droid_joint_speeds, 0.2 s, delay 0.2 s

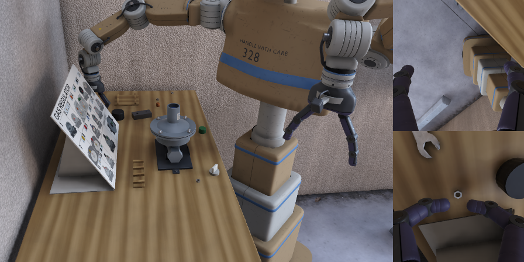R joints 84 69 -122 55 -56 19 -41, 303 -648 34, 0 1 -100, -55 84 1, 21, tips 0 -19 130, 0 18 131. L joints 137 31 -127 99 -75 36 -120, 398 293 321, 0 0 -100, 0 -100 0, 126, tips 0 75 146, 0 -74 147. Torso joints 549. Base. Camera 1083 472 714, -69 -52 -49, -62 78 5

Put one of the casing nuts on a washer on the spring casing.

[-0.01, -0.01, -0.01, -0.02, 0.01, 0.03, -0.02, 0.83, 0.000, 0.000, 0.000, 0.000, 0.000, 0.000, 0.00, 0.00, 0.00, -0.01, 0.00, 0.00, 0.00, 0.00, 0.000, 0.000, 0.000, 0.000, 0.000, 0.000, 0.000, 0.000, 0.000, 0.00]
